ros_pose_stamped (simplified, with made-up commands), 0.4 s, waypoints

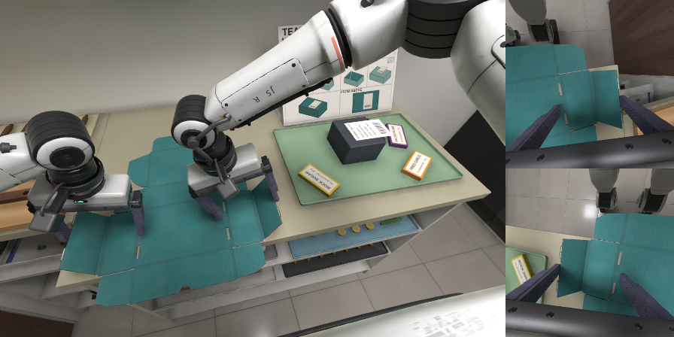R 411 -58 893, 0 -27 -96, -1 96 -27, 128. L 409 253 894, 0 26 -97, -1 97 26, 128. Base. Head -12 50. Camera 144 -16 1344, 63 -13 -77, -21 -98 0
right_pose: {position: {x: 0.4105, y: -0.0578, z: 0.8931}, orientation: {x: -0.004, y: 0.991, z: -0.134, w: 0.000}}
right_gripper: {position: 0.1280}
left_pose: {position: {x: 0.4088, y: 0.2526, z: 0.8938}, orientation: {x: -0.004, y: 0.991, z: 0.131, w: 0.003}}
left_gripper: {position: 0.1280}
base: {forward: 0.0000, left: 0.0000, turn_left: 0.000}
head: {pan: -0.208, tilt: 0.873}

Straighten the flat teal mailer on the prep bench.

right_pose: {position: {x: 0.4094, y: -0.0762, z: 0.8986}, orientation: {x: 0.003, y: 0.999, z: -0.036, w: -0.001}}
right_gripper: {position: 0.0880}
left_pose: {position: {x: 0.4100, y: 0.2735, z: 0.8984}, orientation: {x: -0.011, y: 0.999, z: 0.036, w: -0.001}}
left_gripper: {position: 0.0880}
head: {pan: -0.205, tilt: 0.872}
